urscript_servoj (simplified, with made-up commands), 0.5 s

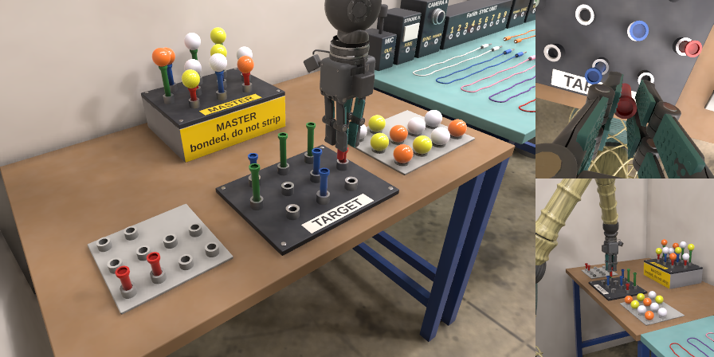R joints 154 17 22 124 -37 -42 60, 591 -137 139, 0 1 -100, -29 -96 -1, 17. Torso joints 509. Camera 257 475 514, 54 -63 -56, -78 -63 -4
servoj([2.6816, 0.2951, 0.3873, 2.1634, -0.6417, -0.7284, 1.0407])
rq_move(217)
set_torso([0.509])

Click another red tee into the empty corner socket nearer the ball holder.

servoj([2.6441, 0.2957, 0.3054, 2.2116, -0.7144, -0.6300, 1.0461])
rq_move(255)
